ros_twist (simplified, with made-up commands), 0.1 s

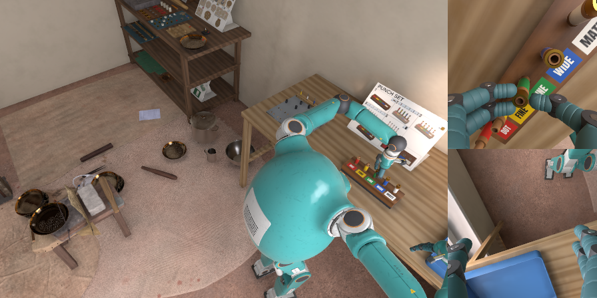R 277 -403 239, 0 0 -100, 0 100 0, 126, tips 0 -75 146, 12 74 147, -12 74 147. L 482 75 99, 8 8 -99, -64 -76 -11, 14, tips 0 16 129, 12 -14 131, -12 -15 130. Base. Camera -531 -545 1306, 22 63 -75, 95 -32 0

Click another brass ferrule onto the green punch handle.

right_twist: {linear: {x: 0.000, y: 0.000, z: 0.000}, angular: {x: 0.00, y: 0.00, z: 0.00}}
right_gripper: {position: 0.126}
right_thumb: {thumb_x: 0.000, thumb_y: 0.000, thumb_z: 0.000}
right_index: {index_x: 0.000, index_y: 0.000, index_z: 0.000}
right_middle: {middle_x: 0.000, middle_y: 0.000, middle_z: 0.000}
left_twist: {linear: {x: 0.000, y: 0.000, z: 0.000}, angular: {x: 0.00, y: 0.00, z: 0.00}}
left_gripper: {position: 0.018}
left_thumb: {thumb_x: 0.000, thumb_y: 0.000, thumb_z: 0.000}
left_index: {index_x: 0.000, index_y: 0.000, index_z: 0.000}
left_middle: {middle_x: 0.000, middle_y: 0.000, middle_z: 0.000}
cmd_vel: {linear: {x: 0.000, y: 0.000}, angular: {z: 0.00}}
